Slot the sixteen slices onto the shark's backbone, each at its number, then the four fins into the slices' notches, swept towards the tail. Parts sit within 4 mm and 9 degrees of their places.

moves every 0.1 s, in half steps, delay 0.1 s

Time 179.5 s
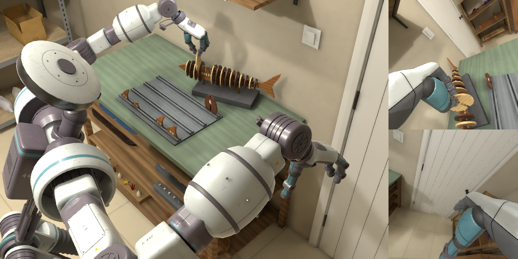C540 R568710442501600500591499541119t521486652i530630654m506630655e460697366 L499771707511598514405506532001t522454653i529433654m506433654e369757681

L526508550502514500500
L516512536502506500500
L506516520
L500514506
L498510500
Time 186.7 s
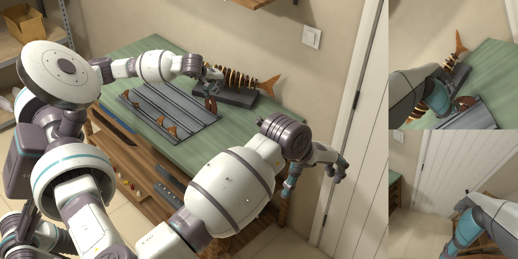C540 R568710442501600500591499541119t521486652i530630654m506630655e460697366 L513805667492598517424506436031t522468653i530416654m506416655e388776674

L500518502t500495500i500504500m500505500
L500522502t500494500i500507500m500506500
L500522502502502498500t500494500i500507500m500505500
L500520500i500506500m500506500
L500514500500500500500t500494500i500507500m500506500
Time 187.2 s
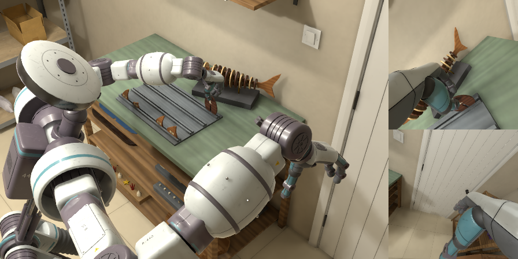C540 R568710442501600500591499541119t521486652i530630654m506630655e460697366 L513809668493598518423506436016t522461654i530424655m506424655e387777674

L500508500t499494500i500507500m500506500
L500504500t499494500i500507500m500506500
Lt500494499i500506499m500506499
Lt501495498i500504498m500501499
Lt501488496i500507497m500502498
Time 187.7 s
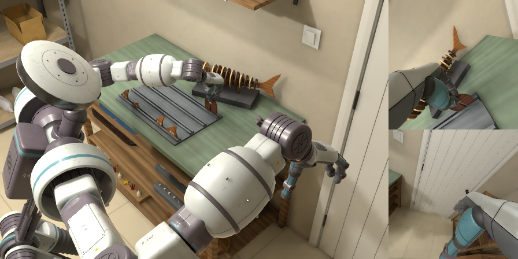C540 R568710442501600500591499541119t521486652i530630654m506630655e460697366 L513811668493598518423506436003t521455654i530432656m506432655e387778674

Lt502482493i500510495m500504497
Li500511496m500505497
L500498500t502483494m500506497
L500494500i499512496
L500486500
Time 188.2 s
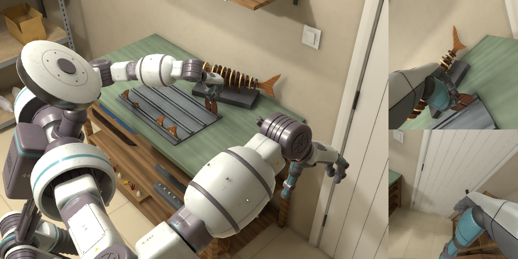C540 R568710442501600500591499541119t521486652i530630654m506630655e460697366 L513812668493598518423506436001t522453653i531432655m506431654e387778674

L500476500
L498460498500502500500
L494446492500506500500e498476508
L478432480500514500500e482466514
L464422472500524500500e464460518
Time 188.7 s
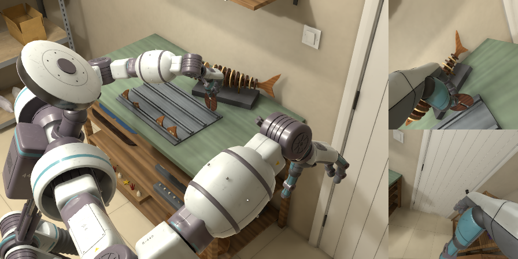C540 R568710442501600500591499541119t521486652i530630654m506630655e460697366 L513804668493598518422506438001t521453653i530432655m505432654e387775675

L450420472500532500500
L446422482498536502500
L450428502498538502500
L460436526498538500500
L472448548498538500500
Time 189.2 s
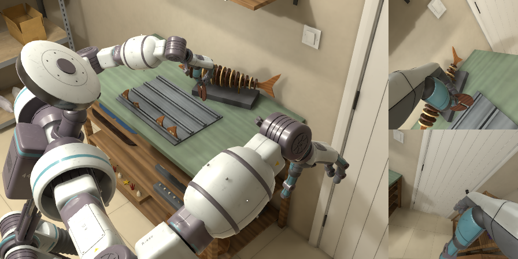C540 R568710442501600500591499541119t521486652i530630654m506630655e460697366 L502784663499598520408507462001t521453653i530432655m505432654e374765679

L484456562498538502500
L496466570498538502500
L504474572498538500500
L510478576500538500500
L514482576500536500500
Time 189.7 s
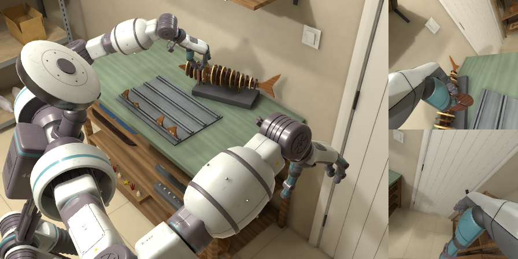C540 R568710442501600500591499541119t521486652i530630654m506630655e460697366 L498773678505598519400506495001t521453653i530432655m505432654e363758680

L520488578500536500500e524498500
L524492582500536500500e538498500
L528494588500536500500
L532500588500534500500
L534504578502528500500
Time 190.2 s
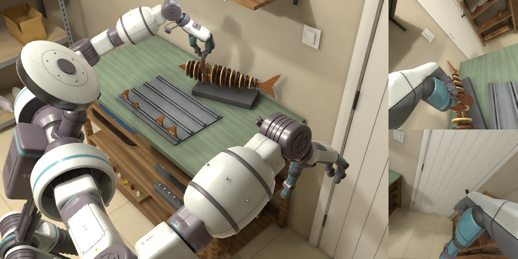C540 R568710442501600500591499541119t521486652i530630654m506630655e460697366 L504770699511598516404506528001t521453653i530432655m505432654e372758680

L530510566502520500500
L524512548502512500500
L516514532
L508516516
L502516504
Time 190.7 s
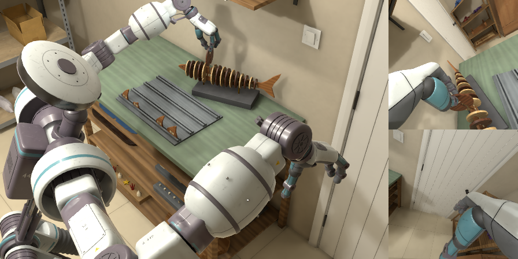C540 R568710442501600500591499541119t521486652i530630654m506630655e460697366 L511772715513598513410506544001t521453653i530432655m505432654e387758679

L500510500
hold
L500500500
hold
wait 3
L498502500498502498500
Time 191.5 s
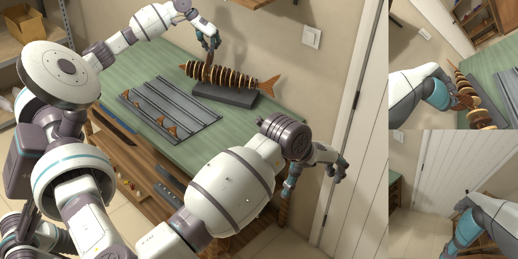C540 R568710442501600500591499541119t521486652i530630654m506630655e460697366 L511774715513598514410506543001t521453653i530432655m505432654e387759678

L496506502
L496518502498502498500
L498528500498500498500
L500536500
L500536500
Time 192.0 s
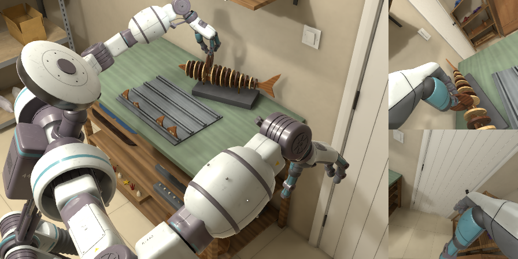C540 R568710442501600500591499541119t521486652i530630654m506630655e460697366 L511779715515598512410508544001t521453653i530432655m505432654e386761678

L500532500
L500528500
L500522500
L500522500
L500522500e492502500
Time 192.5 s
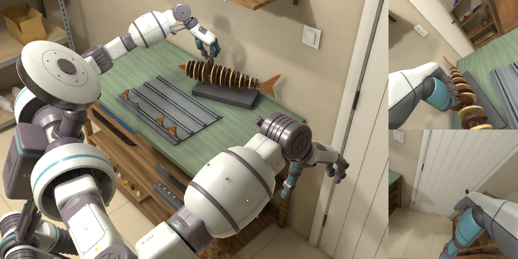C540 R568710442501600500591499541119t521486652i530630654m506630655e460697366 L511786715515598512410508544001t521453653i530432655m505432654e384765678

L500522500
L500522500
L500524500
L500520500
L500514500
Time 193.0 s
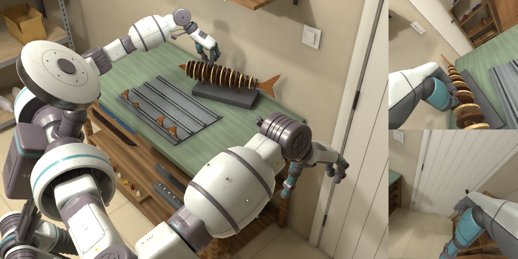C540 R568710442501600500591499541119t521486652i530630654m506630655e460697366 L511792716515598512410508544001t521453653i530432655m505432654e383766678

L500508500
hold
hold
hold
L500500500t501492498i500506498m501503499
L500502500t501500500i500501500m500501500
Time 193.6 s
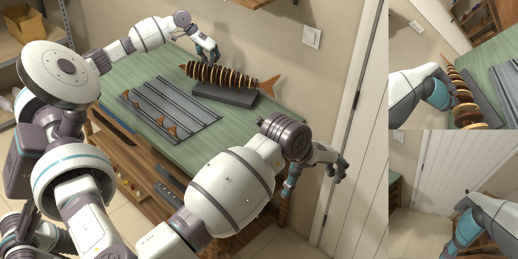C540 R568710442501600500591499541119t521486652i530630654m506630655e460697366 L511794716515598512410508544001t521453653i530432655m505432654e383767678

Lt500501500i500499500m500499500
hold
L500498500t500500499i500499500m500498500
L500494500t500501500i500499500
L500482500t500504500i500495500m500495500
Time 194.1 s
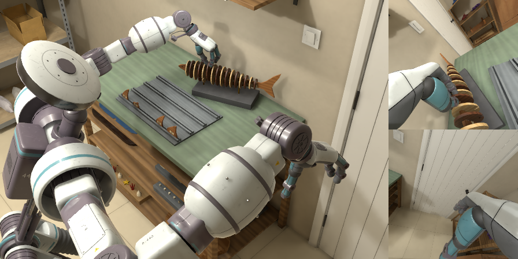C540 R568710442501600500591499541119t521486652i530630654m506630655e460697366 L511794716515598512410508544005t522456653i530431655m505430655e383767678

L500470500t500508500i500490499m500492500
L500460498t500510500i500488500m500490500
L498462496t500509500i500490500m500491500
L494478480
L486500462500496500500
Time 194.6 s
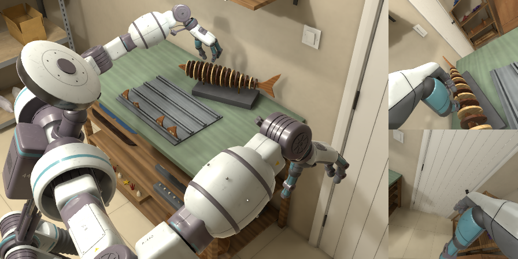C540 R568710442501600500591499541119t521486652i530630654m506630655e460697366 L511785715515598512411508544028t521466653i530418655m505418654e384765678

L476516436502486500500
L466520416504478500500e410498508
L462524402504470500500e410486508
L460526400502466500500
L462528402502462500500
